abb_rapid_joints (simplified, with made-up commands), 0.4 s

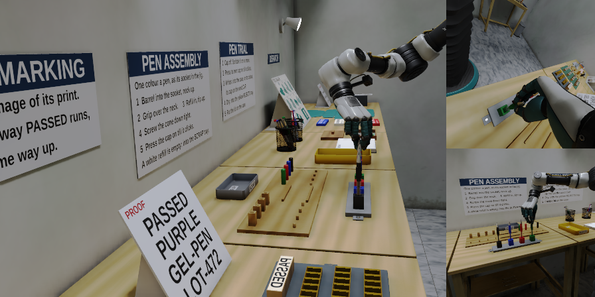R joints 3 51 96 84 -81 -65, 387 -391 129, -1 -1 -100, 36 93 -1, 2, tips 15 39 124, 24 56 125, 6 57 125, -10 40 64, -21 39 58. Torso joints 457. Base. Camera 1478 355 394, -62 -76 -20, -77 64 -5
MoveAbsJ [3.4,50.8,95.7,84.0,-81.3,-64.9], v10, fine, tool0;
g_MoveTo 2.1;
Set_thumb [14.7,39.0,124.1];
Set_index [24.1,55.6,125.2];
Set_middle [6.1,56.6,124.9];
Set_ring [-10.1,40.0,63.8];
Set_little [-21.3,39.2,58.1];
Set_torso [456.7];
Set_base [0.0,0.0,0.0];

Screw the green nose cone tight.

MoveAbsJ [-15.9,58.6,111.5,64.5,-50.1,-15.9], v200, fine, tool0;
g_MoveTo 0.0;
Set_thumb [16.8,50.2,120.7];
Set_index [23.1,51.3,123.8];
Set_middle [5.6,53.0,123.5];
Set_ring [-10.1,40.0,59.6];
Set_little [-20.2,40.2,54.5];
